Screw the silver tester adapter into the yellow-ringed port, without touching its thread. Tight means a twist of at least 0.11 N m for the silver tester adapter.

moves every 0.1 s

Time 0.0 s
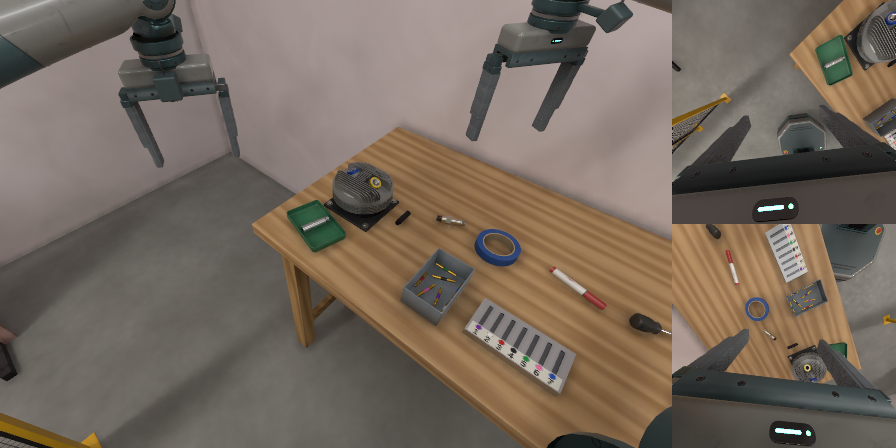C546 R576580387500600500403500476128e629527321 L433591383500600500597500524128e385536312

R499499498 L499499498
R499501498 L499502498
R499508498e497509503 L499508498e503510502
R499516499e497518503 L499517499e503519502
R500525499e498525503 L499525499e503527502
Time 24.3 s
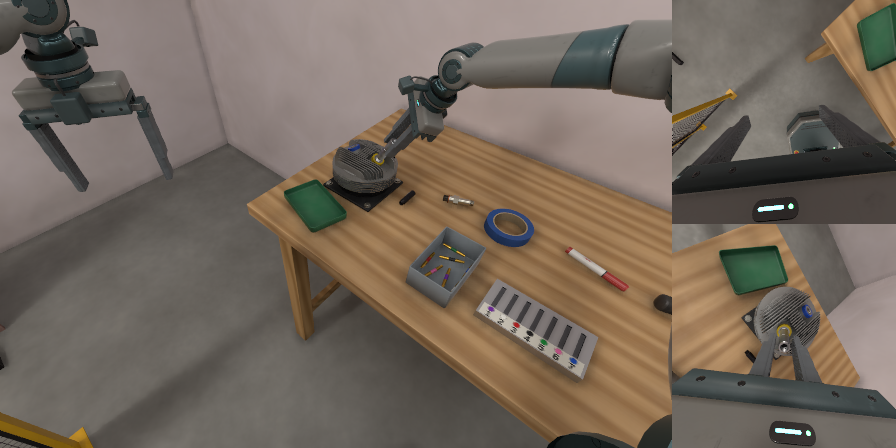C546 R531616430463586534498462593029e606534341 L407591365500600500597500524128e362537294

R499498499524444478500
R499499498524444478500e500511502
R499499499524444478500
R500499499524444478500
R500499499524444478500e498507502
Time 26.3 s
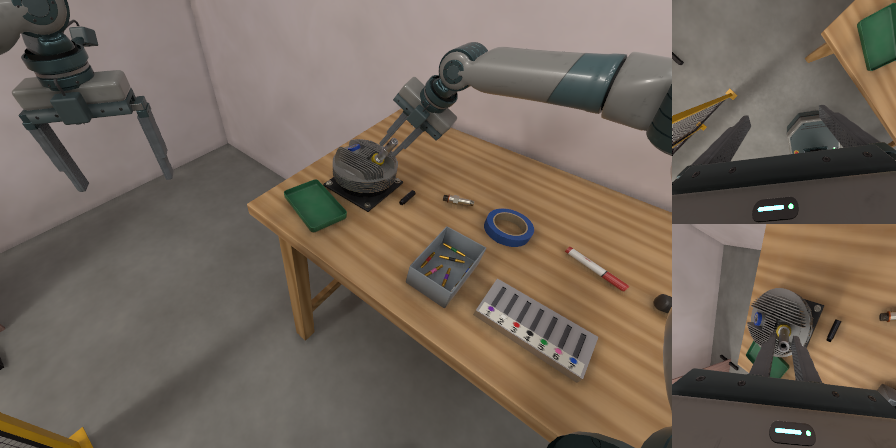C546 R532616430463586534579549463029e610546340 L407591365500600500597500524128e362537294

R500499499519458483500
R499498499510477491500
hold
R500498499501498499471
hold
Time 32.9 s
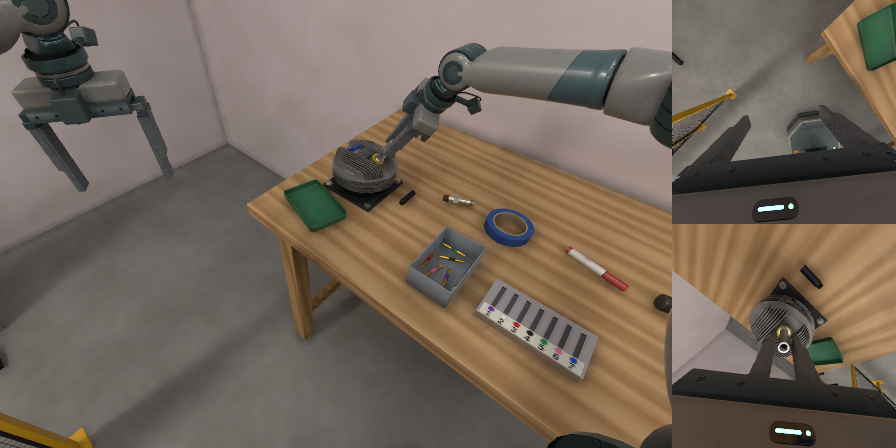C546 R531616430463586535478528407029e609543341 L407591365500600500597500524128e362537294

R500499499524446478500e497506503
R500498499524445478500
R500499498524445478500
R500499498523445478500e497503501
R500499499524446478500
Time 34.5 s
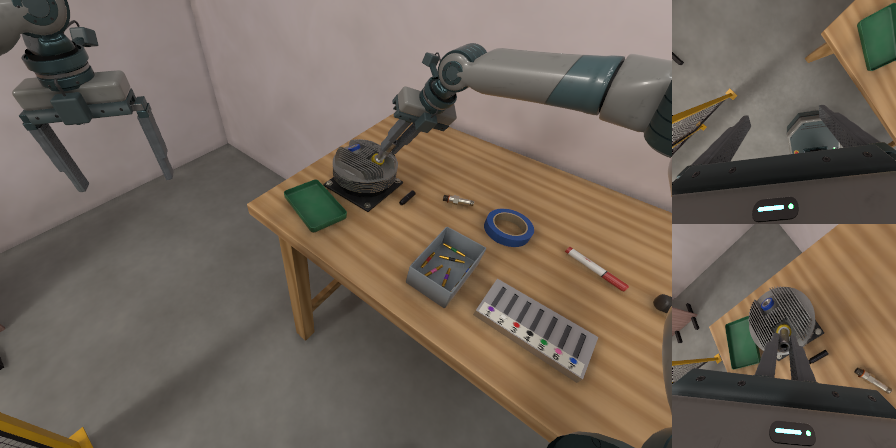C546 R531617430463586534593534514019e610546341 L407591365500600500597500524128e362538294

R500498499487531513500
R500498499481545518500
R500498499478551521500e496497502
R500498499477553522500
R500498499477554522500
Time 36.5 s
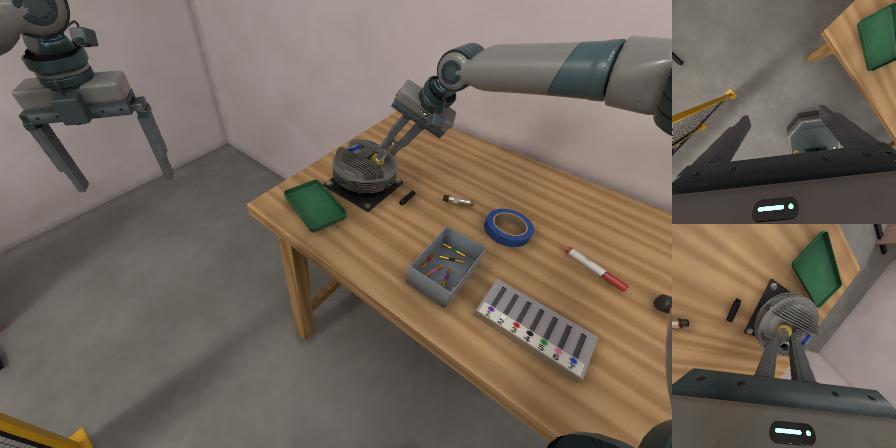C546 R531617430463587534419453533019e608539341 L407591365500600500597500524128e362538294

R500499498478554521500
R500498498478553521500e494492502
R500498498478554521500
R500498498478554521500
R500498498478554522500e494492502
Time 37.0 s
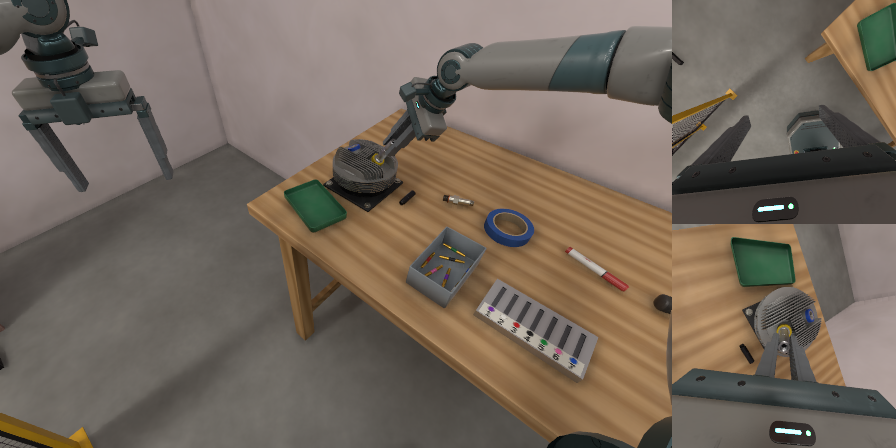C546 R531617430464587534491460591019e606535341 L407591365500600500597500524128e362538294

R500498498478554522500
R500498498478553521500
R500498498484540516500
R500498499491522509500
hold
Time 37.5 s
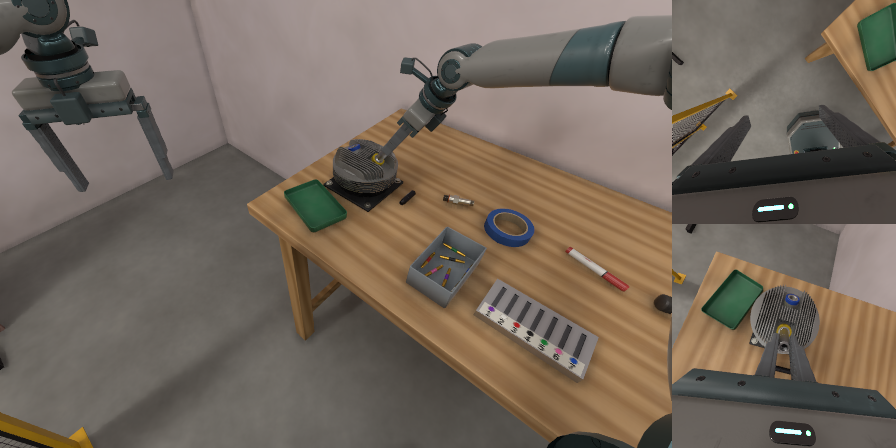C546 R531617430463587534557493582019e605532341 L407591365500600500597500524128e362537294

R500498499500502501500
hold
hold
R500498499501500500510
hold
hold
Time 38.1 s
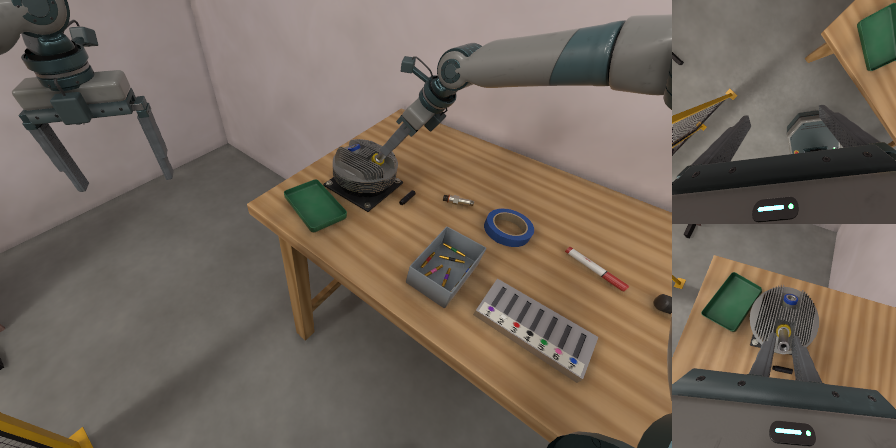C546 R531617430463587534560494579029e605532341 L407591365500600500597500524128e362537294

R499499498506487495500e497502502
R499499498514469488500
R499499498520454482500
R500499498522448479500e501512502
R500499499523447479500
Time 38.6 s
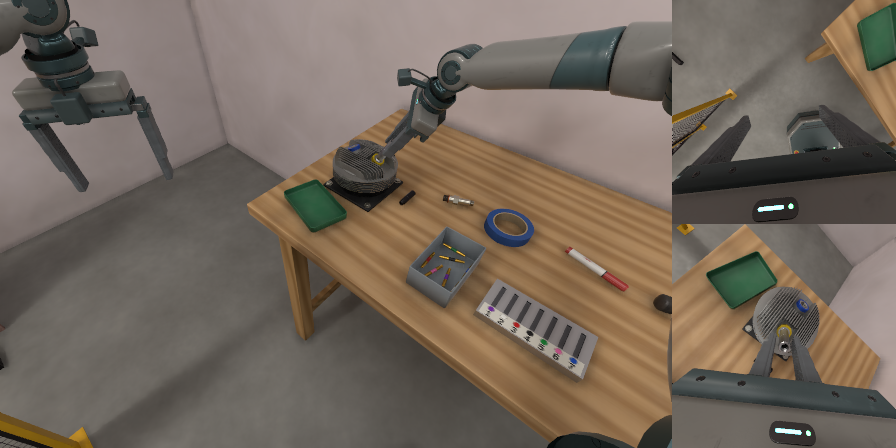C546 R531617430463586534515469594029e606534341 L407591365500600500597500524128e362538294

R500499499523446479500
R501499499523446479500e500511502
R500499499523446478500
R500498499523447478500
R499499498523447478500e498507502
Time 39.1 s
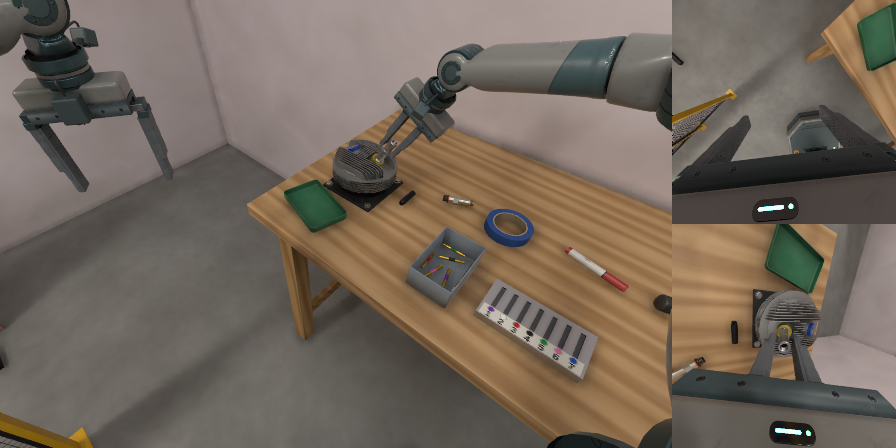C546 R531617430464587534432450554029e607538341 L407591365500600500597500524128e362538294

R500499499523446479500
R500499498523446479500
R500499499523446479500e499507501
R500498499524446479500
R499498499524447479500
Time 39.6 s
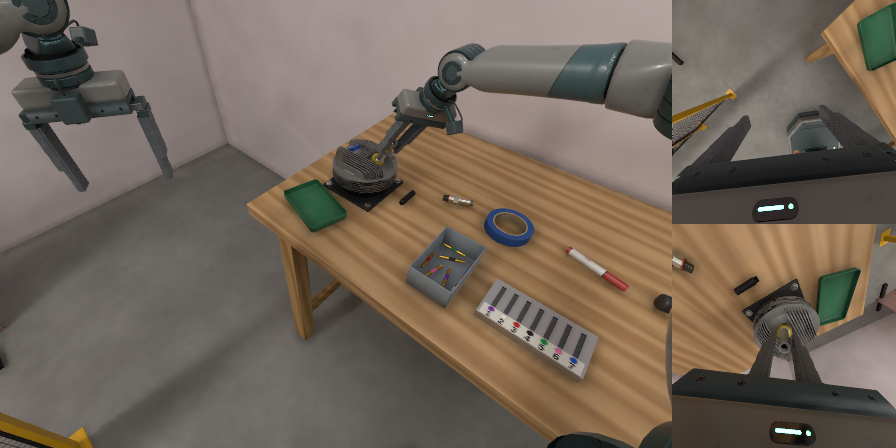C546 R531617430463586534408470476029e609541341 L407591365500600500597500524128e362537294

R500499498523447478500
R500499498523447478500e497507503
R500499499523446478500
R499499499523446479500e497504502
R500499499523446479500
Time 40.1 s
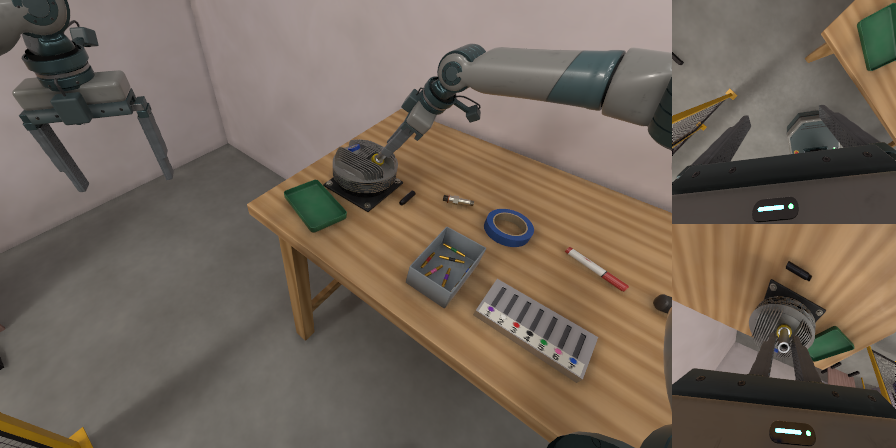C546 R531617430463586534465521409029e609544341 L407591365500600500597500524128e362538294

R500498499524446479500
R500498499524447479500e498506502
R500499498524447478500
R499499498523447478500
R499499498523446478500e496505503
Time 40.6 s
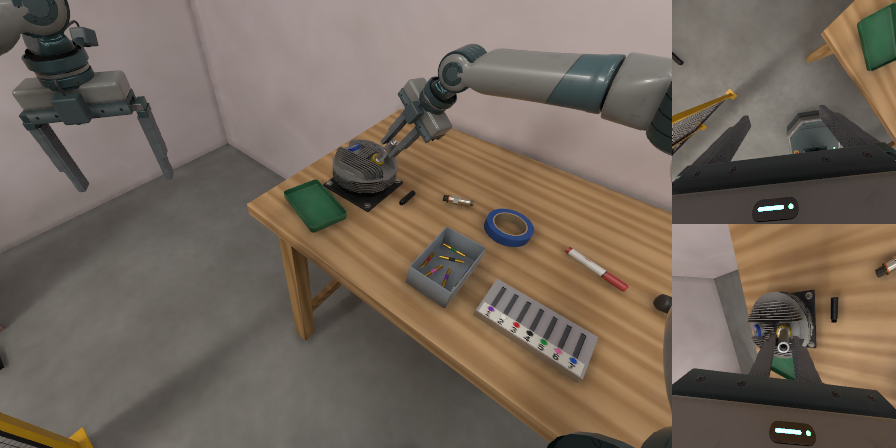C546 R531617430463586535551550430029e610546341 L407591365500600500597500524128e362538294

R499499499523446479500
R500498499523446479500
R500499499523447479500e497505502
R500499499518460484500
R500498499510478491500
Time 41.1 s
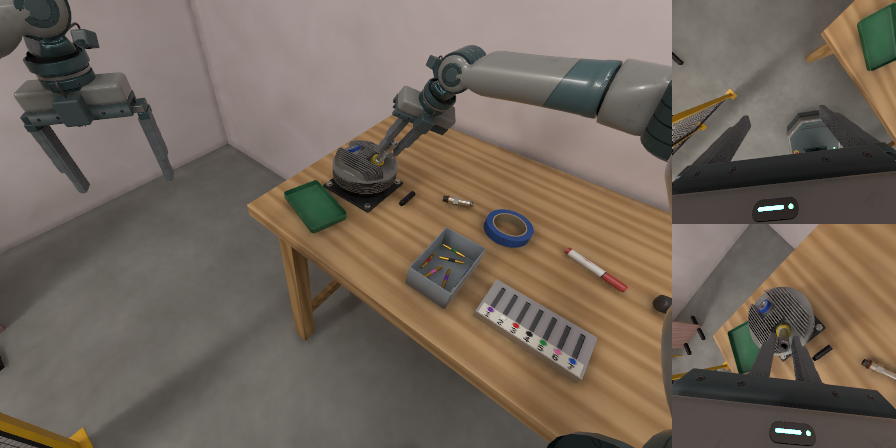C546 R531618430463586534593537508029e610548341 L407591365500600500597500524128e362538294

hold
R500499499501498500471
hold
R500499499500500500500
hold
R500499499500501500500
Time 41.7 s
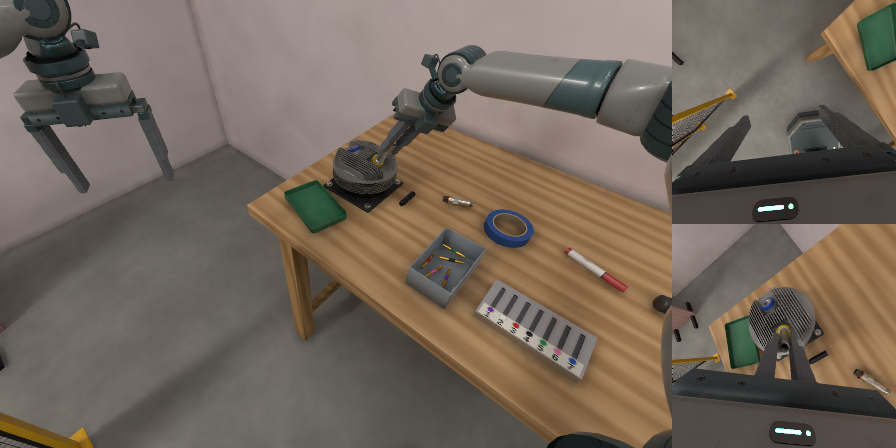C546 R531617430463586534593534516019e610548341 L407591365500600500597500524128e362538294

R500499499494514506500
R500499499486531513500e496498502
R500499499480546518500
R500499499478551521500
R500499499477553522500e497497501
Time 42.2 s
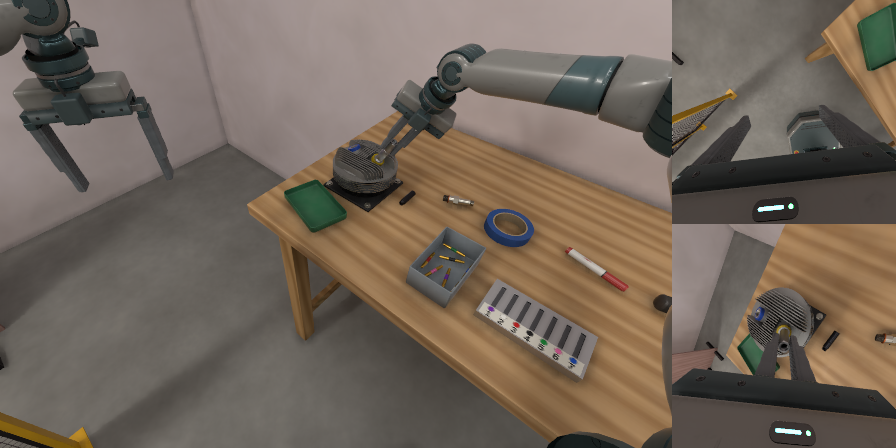C546 R531617430463586534584547473019e610546341 L407591365500600500597500524128e362538294

R500499499477553522500
R500499499477553522500
R500499499478553522500
R500499499478554522500e497498502
R500499499478554522500
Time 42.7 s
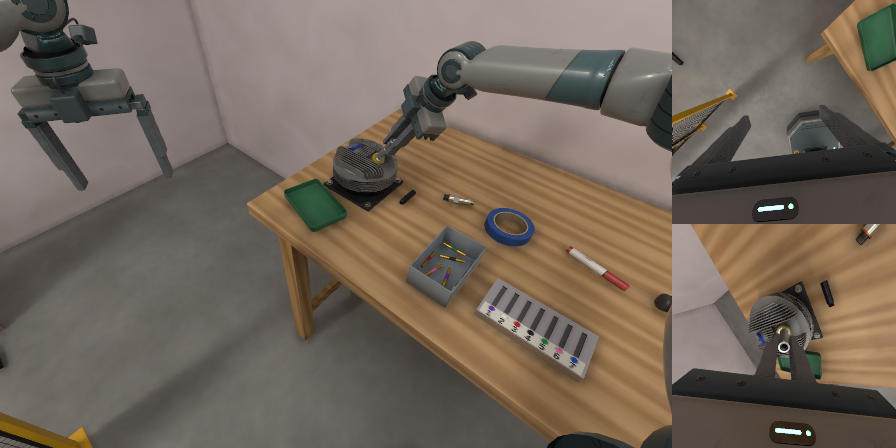C546 R531616430464587534507539408019e609544341 L407590365500600500597500524128e362537294

R500499499478554522500
R500499499478554522500e498496500
R500499499478554522500
R500499499478554522500
R500499499479554522500e498497501
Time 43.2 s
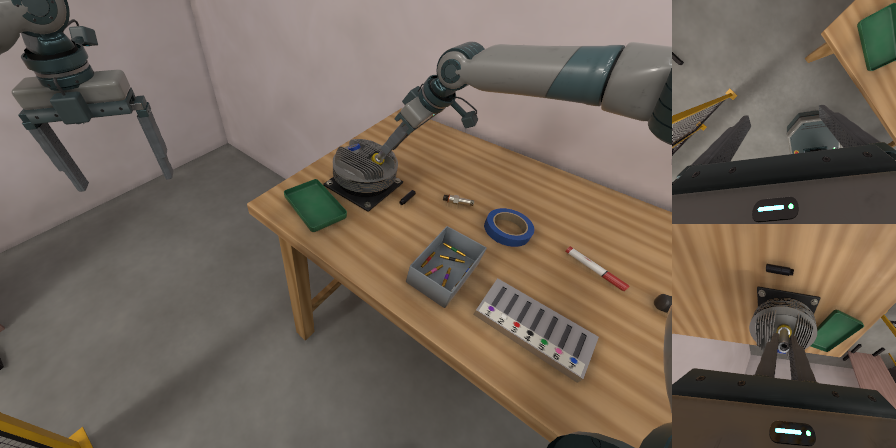C546 R531616430464587534427496432019e608542341 L407590365500600500597500524128e362537294

R500499499479554522500
R500499499479554522500
R500499499478554521500e495495502
R500499499478554521500
R500499499478554521500
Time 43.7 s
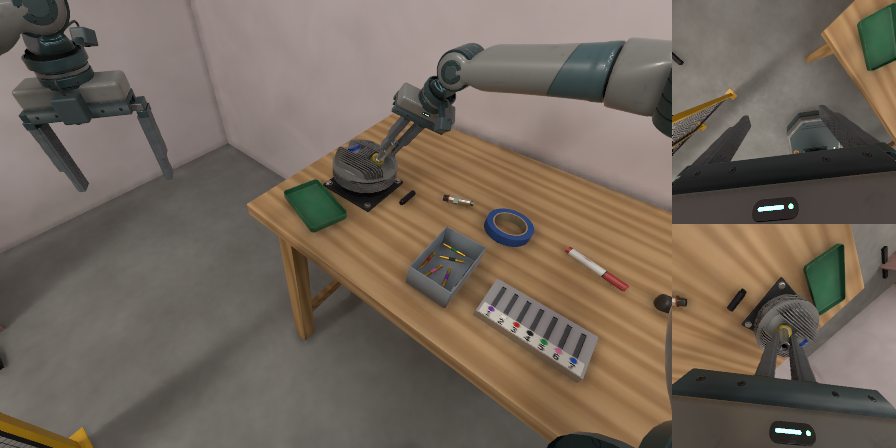C546 R531617430463587534411457514019e608539341 L407591365500600500597500524128e362537294

R500499499478554521500e495494502
R500499499478554521500
R500499499478554521500
R500499499478554521500e494493502
R500499499478554521500
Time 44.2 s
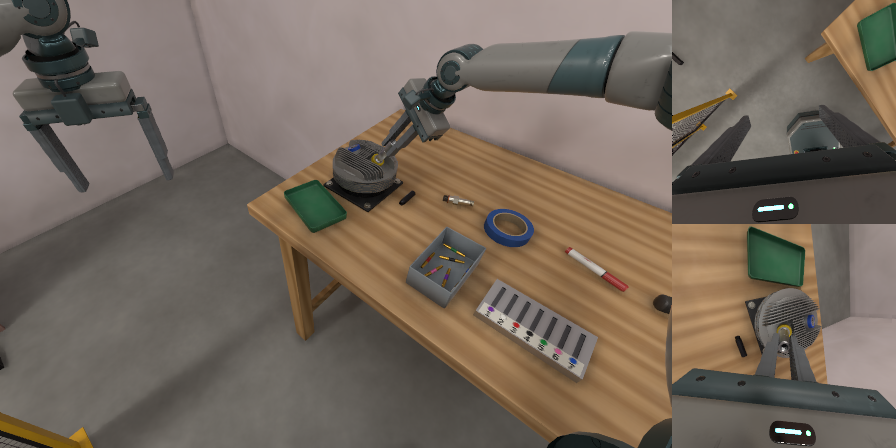C546 R531617430463587534472455585019e607537341 L407591365500600500597500524128e362538294

R500499499478554521500
R500499499478554522500e493493503
R500499499478553521500
R500499499484540516500
R500499499491522509500
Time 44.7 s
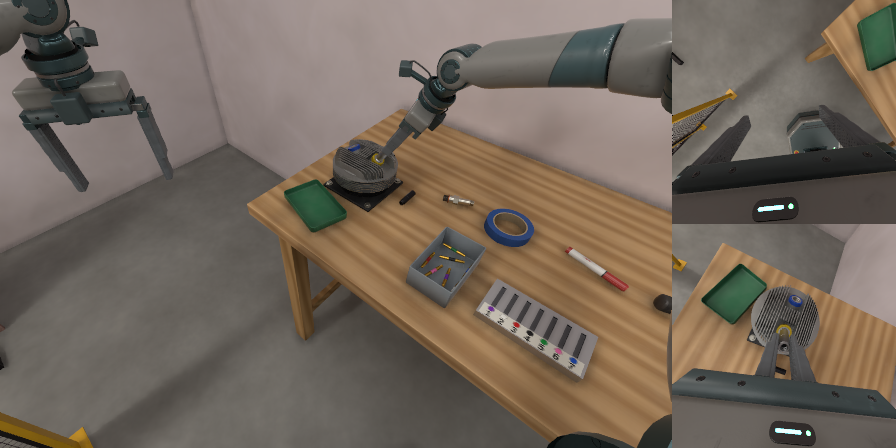C546 R531617430463587534549487586019e605533342 L407591365500600500597500524128e362538294

hold
R500499499500502501500
hold
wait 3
R500499499501500500510
hold
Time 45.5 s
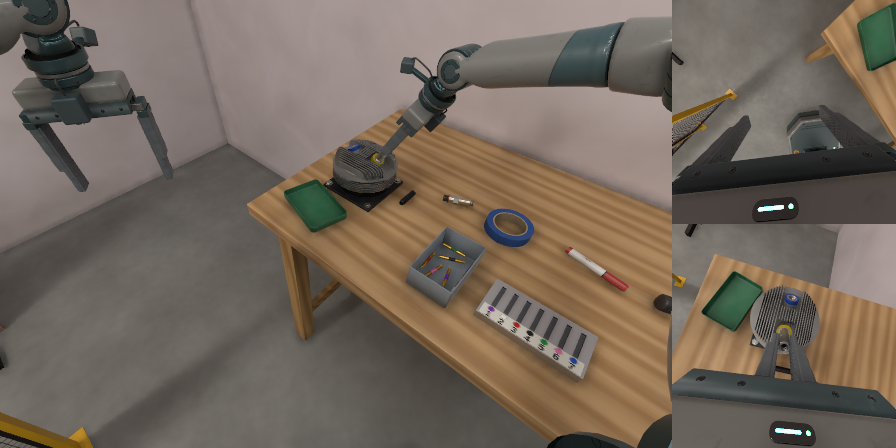C546 R531617430463587534559494580029e605532342 L407591365500600500597500524128e362538294

hold
hold
R499498498503495498500
R499498498510478492500
R499499498517461485500e500509502
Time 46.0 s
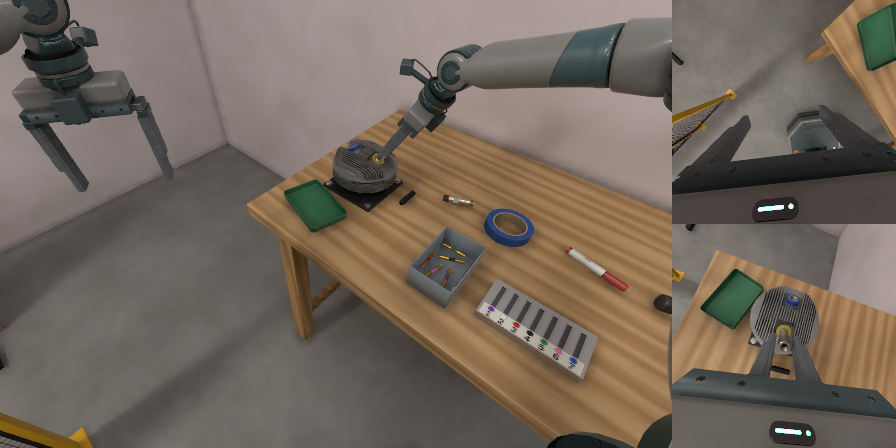C546 R531617430463586535552488585029e605533341 L407591365500600500597500524128e362538294

R500499499521451480500
R500499499522448479500
R500499499523447479500e500511502
R500499499523446479500
R500498499523446478500
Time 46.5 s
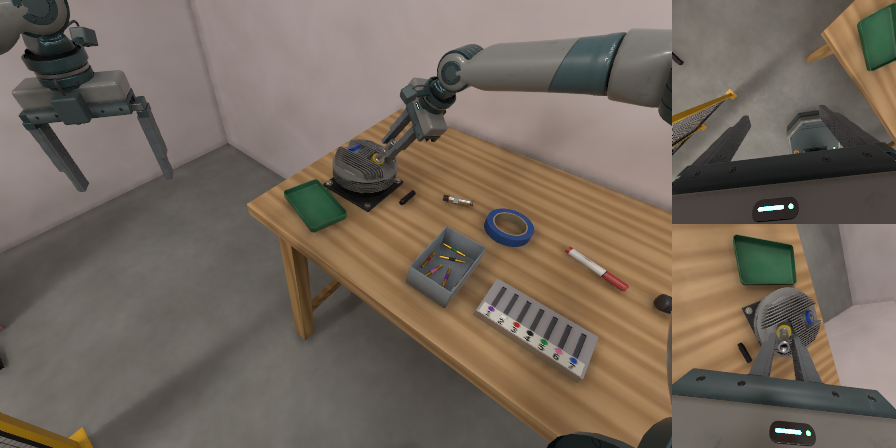C546 R531617430463586534469454583029e607537341 L407591365500600500597500524128e362537294

R500499498523446478500e499509502
R500499498523447479500
R500499499523447479500
R500499499523447479500e498507502
R500498499523446478500
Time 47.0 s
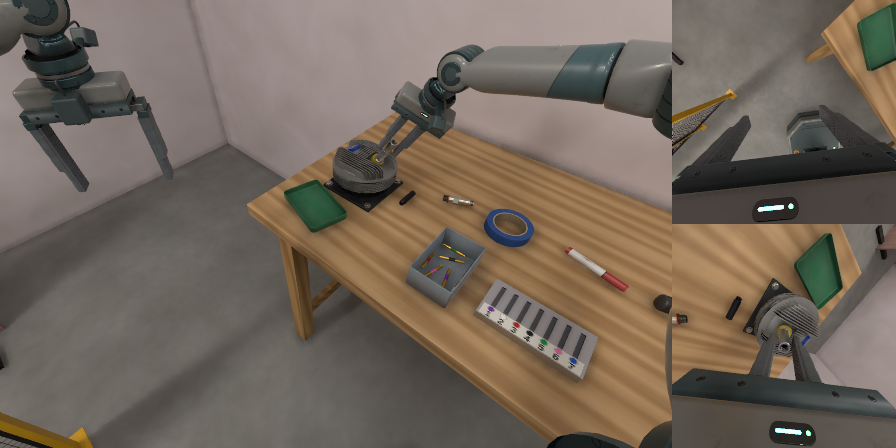C546 R531617430463586535410457511029e608540341 L407591365500600500597500524128e362538294

R500499499524446478500
R500499499523446479500e498507502
R500499498523447479500
R499498499523447479500
R499499498524447479500
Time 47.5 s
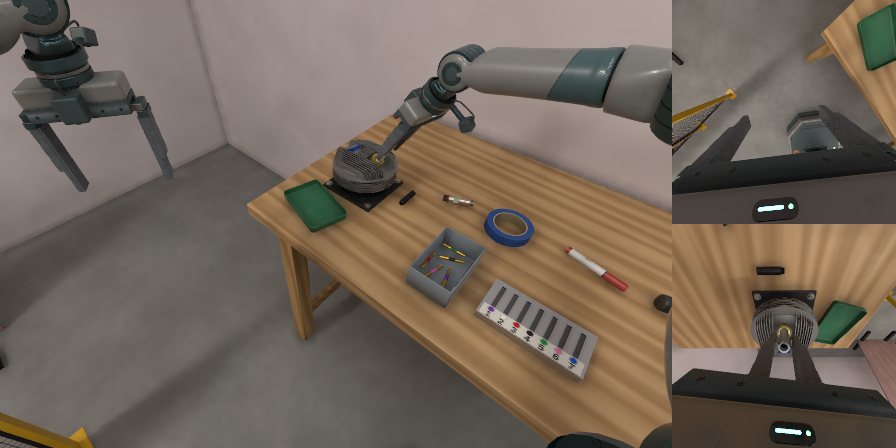C546 R531617430463586535429498430029e609543341 L407591365500600500597500524128e362538294

R500499499523446478500e498506501
R500499499523446478500
R499498499523446479500
R499499498523447479500e498504501
R500499498524447479500
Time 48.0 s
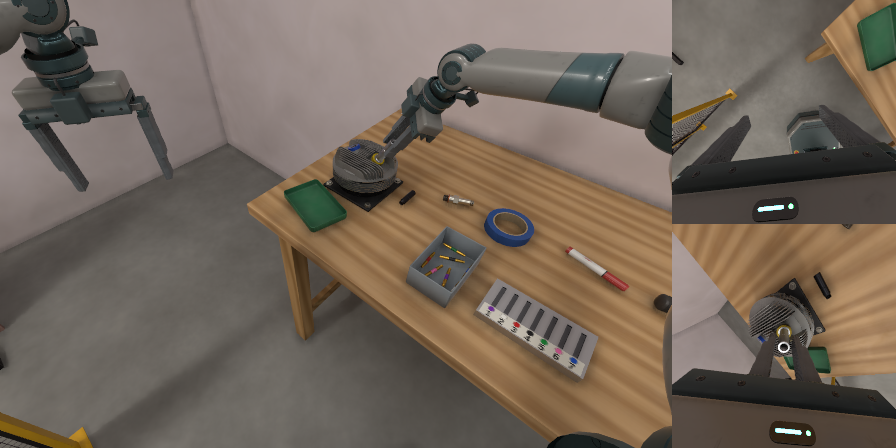C546 R531617430463586534510540409029e609545341 L407591365500600500597500524128e362537294

R500498499524447479500
R500499499523446478500e497506502
R500499499523446478500
R499499499523446479500e496502502
R500499499523447479500
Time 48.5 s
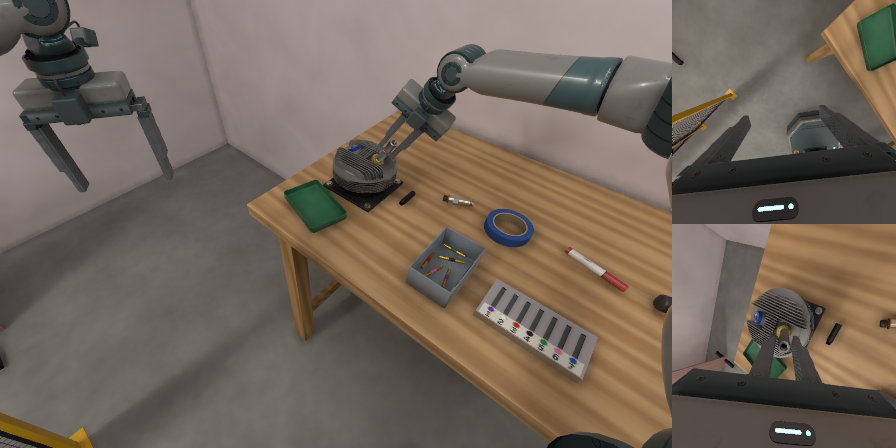C546 R531617430463586534582548468029e609546341 L407591365500600500597500524128e362538294

R500498499521452481500
R499497499514469488500
hold
R500499498502496498500
R500499498500499499471
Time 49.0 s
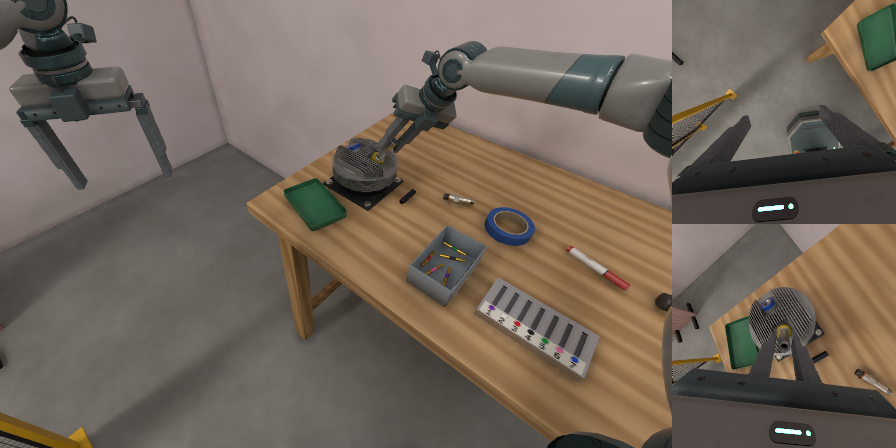C546 R531616430463586534593534515029e610546341 L407589365500600500597500524128e362537294

R500499499500500500500
R500499499
hold
hold
hold
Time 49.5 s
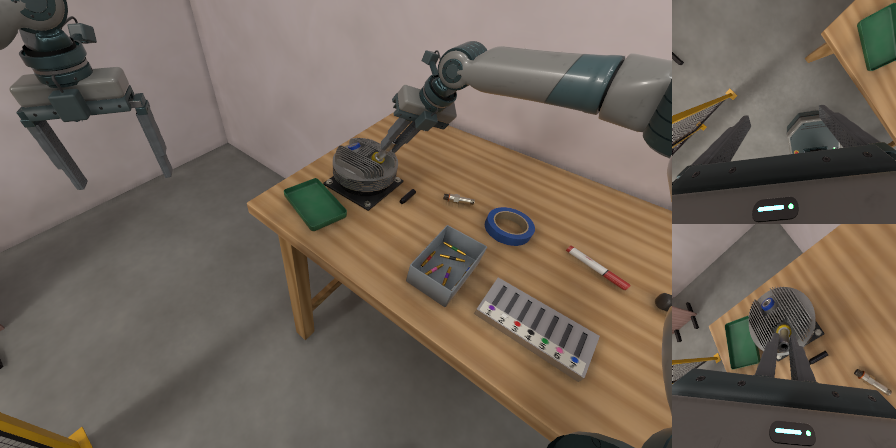C546 R531616430463586534593534515019e610546341 L407590365500600500597500524128e362537294

R500499498498506502500
R500499498491522509500e496497503
R500499499483539516500
R500499499479549520500
R500499499477553521500
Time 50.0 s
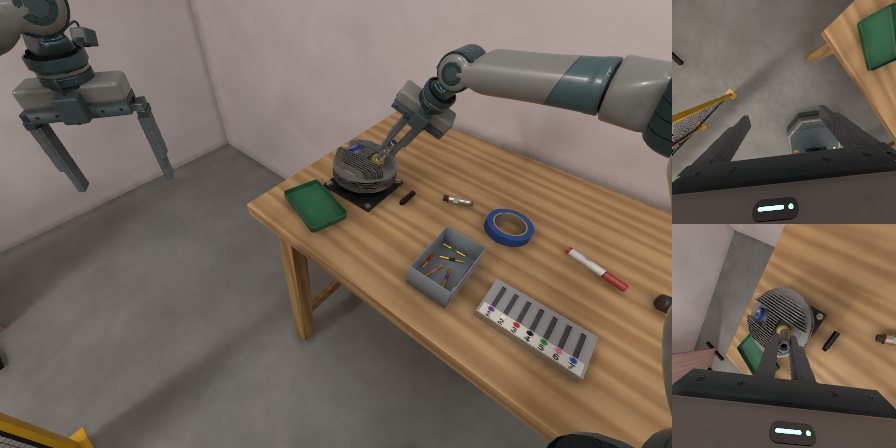C546 R531617430463586534580548465019e610546341 L407591365500600500597500524128e362538294

R500499499477553522500e497497501
R500499499477553522500
R500499499477553522500
R500499499478554522500
R500499499478554522500e497498502
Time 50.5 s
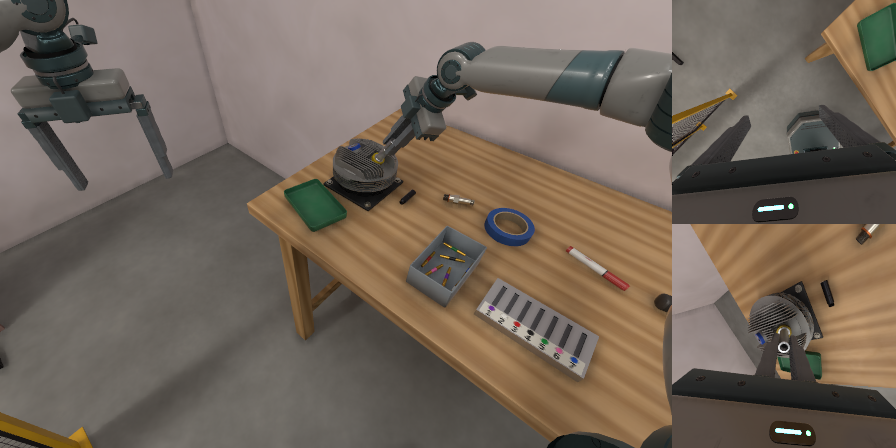C546 R531616430464587534516542411019e609544341 L407590365500600500597500524128e362537294

R500499499478554522500
R500499499478554522500
R500499499478554522500e497496501
R500499499478554522500
R500499499478554522500
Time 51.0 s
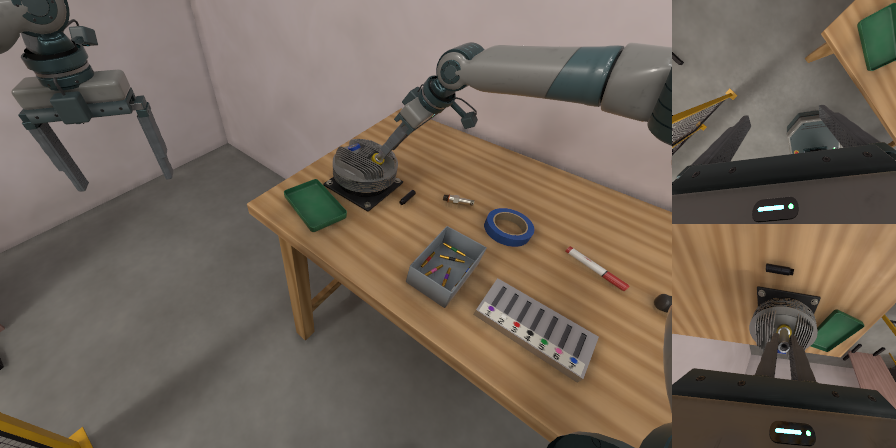C546 R531617430464587534433501426019e608542341 L407590365500600500597500524128e362537294

R500499499478554522500
R500499499479554522500e497497502
R500499499479554521500
R500499499478553521500e495493502
R500499499478554521500
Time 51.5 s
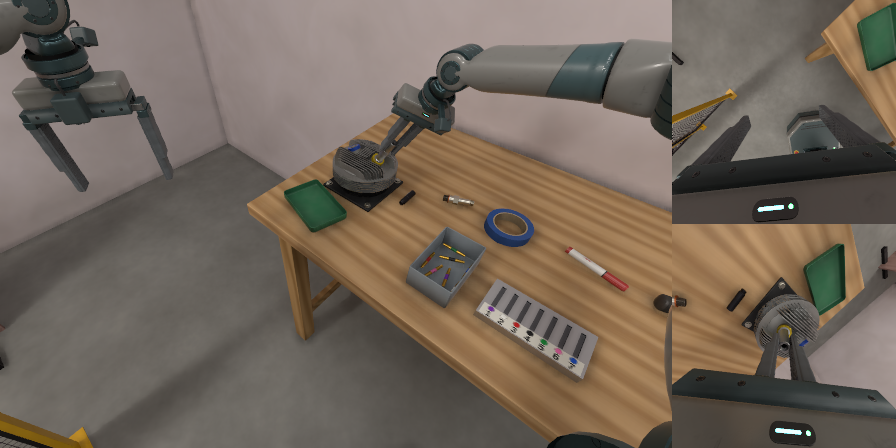C546 R531617430463587534411457514019e608540341 L407591365500600500597500524128e362538294

R500499499478554521500
R500499499478554521500e495495502
R500499499478554521500
R500499499478554521500
R500499499478554521500e494493502
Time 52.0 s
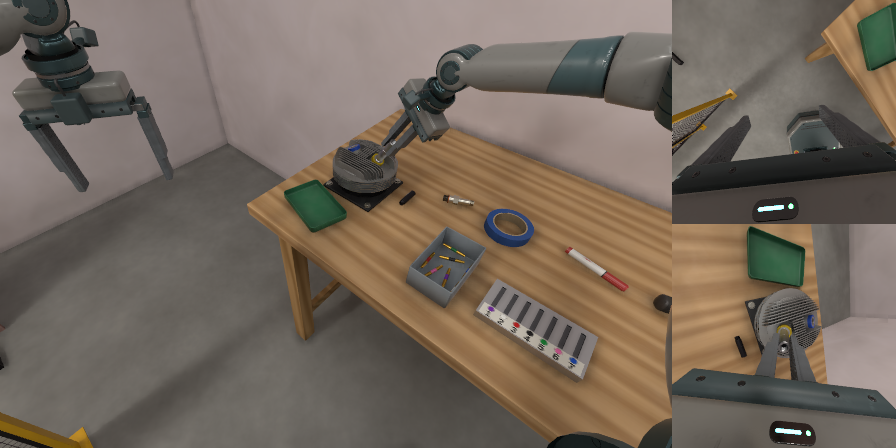C546 R531617430463587534472455585019e607538341 L407591365500600500597500524128e362538294

R500499499478554521500
R500499499478554521500
R500499499478554521500e493492502
R500499499480548519500
R500499499487532513500
